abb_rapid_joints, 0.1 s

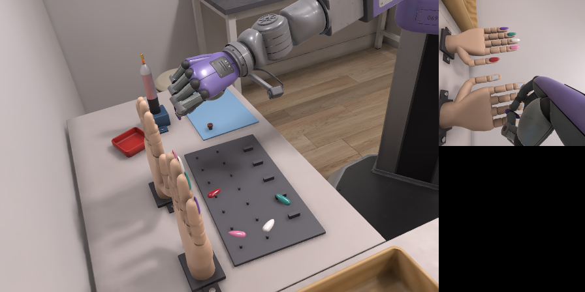R joints 30 79 62 -86 6 43, 706 -363 950, 48 -65 -58, 86 21 47, 0, tips 18 38 104, 20 56 103, 7 34 78, -8 29 70, -17 31 62. Torso joints 630. Base. Camera 1126 35 1312, -64 -47 -61, -52 85 -11
MoveAbsJ [30.1,78.9,62.4,-86.3,6.3,42.7], vmax, fine, tool0;
g_MoveTo 0.0;
Set_thumb [18.4,37.6,103.7];
Set_index [19.9,56.5,103.5];
Set_middle [6.9,33.7,77.8];
Set_ring [-7.9,29.5,69.7];
Set_little [-17.3,30.8,62.1];
Set_torso [630.0];
Set_base [0.0,0.0,0.0];

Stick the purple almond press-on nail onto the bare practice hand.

MoveAbsJ [32.1,79.2,68.7,-87.5,12.8,34.9], vmax, fine, tool0;
Set_thumb [18.3,38.6,102.4];
Set_index [20.2,53.6,101.9];
Set_middle [6.8,32.9,77.1];
Set_ring [-8.1,29.4,68.8];
Set_little [-16.0,31.2,62.4];
Set_base [0.1,-0.1,0.0];
